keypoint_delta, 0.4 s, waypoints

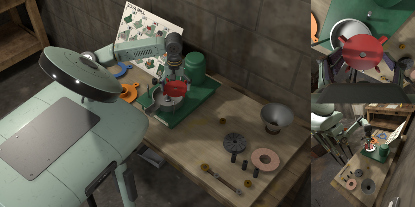R 37 1095 1147, 2 100 0, 99 -2 -17, 104. Base. Camera 1285, -4 72 69, 100 5 0

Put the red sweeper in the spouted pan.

R467510499507498498487501498 B500500500
